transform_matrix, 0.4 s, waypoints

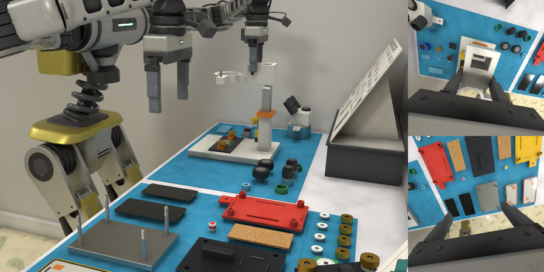R 381 -300 1037, 0 0 -100, 0 -100 0, 110. L 403 265 1027, 1 0 -100, 1 -100 0, 56. Base. Camera 723 -1021 1211, -34 89 -30, 93 36 1
right matrix: 1.000 -0.001 -0.001 0.381 -0.001 -1.000 0.000 -0.300 -0.001 0.000 -1.000 1.037; gripper: 0.110
left matrix: 1.000 0.010 0.013 0.403 0.010 -1.000 0.000 0.265 0.013 0.000 -1.000 1.027; gripper: 0.056
base: 0.000 0.000 0.000

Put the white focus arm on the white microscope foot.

right matrix: 1.000 0.000 0.000 0.380 0.000 -1.000 0.000 -0.300 0.000 0.000 -1.000 1.037
left matrix: 1.000 0.010 0.012 0.403 0.010 -1.000 0.000 0.264 0.012 0.000 -1.000 1.022; gripper: 0.047
